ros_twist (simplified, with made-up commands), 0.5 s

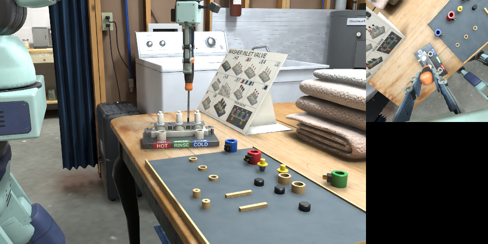R 505 297 1001, 0 1 -100, -46 -89 0, 32. Camera 160 -765 1112, 28 93 -25, 96 -29 0

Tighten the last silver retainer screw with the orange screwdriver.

twist: {linear: {x: -0.003, y: 0.000, z: 0.000}, angular: {x: 0.01, y: 0.01, z: -1.66}}
gripper: {position: 0.000}
